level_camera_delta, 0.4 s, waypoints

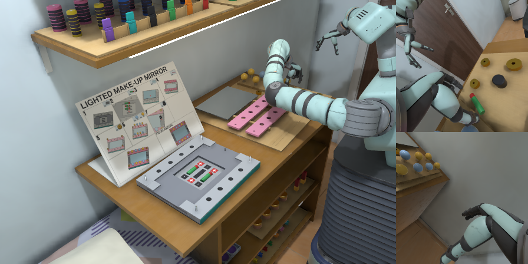R 602 619 1580, 0 100 0, -74 0 67, 81, tips 13 -10 103, 18 89 104, 3 90 105. L 404 695 1398, 0 100 0, -87 0 -49, 41, tips 13 -3 104, 13 -76 105, 6 -37 62. Base. Camera 754, -3 56 83, 100 5 0

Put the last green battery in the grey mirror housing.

L501536500501499500500t500500500i500500500m500500500 B500500500
